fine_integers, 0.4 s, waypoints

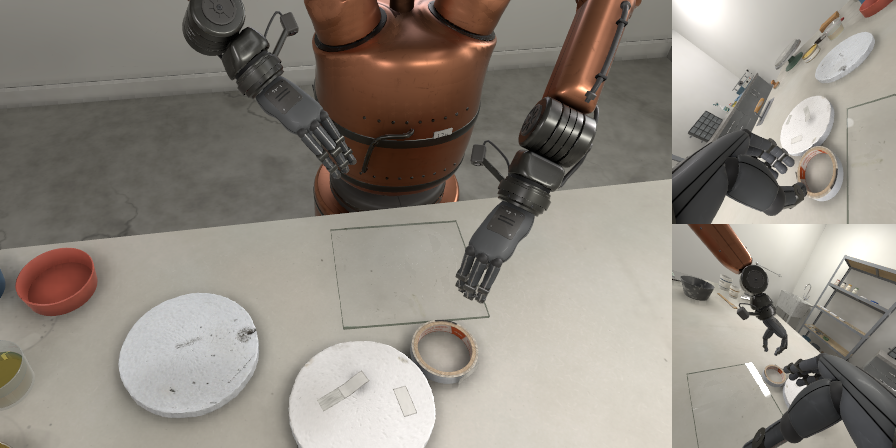R 481 -231 217, -7 40 -91, 89 44 13, 81, tips 13 -10 103, 18 89 104, 3 90 105, -11 90 102. L 659 -61 110, 9 -11 -99, -70 70 -14, 22, tips 13 -22 104, 18 -56 105, 3 -58 105, -10 -60 102. Camera 1086 -317 697, -68 11 -72, 15 99 1
48093,-23134,21678,-14585,-24332,-4555,8060,1253,-1034,10329,1775,8898,10428,331,8962,10528,-1055,8989,10218,65920,-6051,11021,-11754,28549,-2082,2219,1318,-2233,10382,1763,-5618,10513,348,-5805,10502,-1047,-5999,10229

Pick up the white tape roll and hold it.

48870,-20242,21596,-12715,-24502,-5585,8060,1251,-1032,10330,1776,8896,10428,329,8961,10529,-1056,8988,10219,67057,-6733,8904,-9713,29182,-2581,2634,1225,-1968,10465,1762,-5886,10526,348,-5903,10495,-1050,-5991,10232
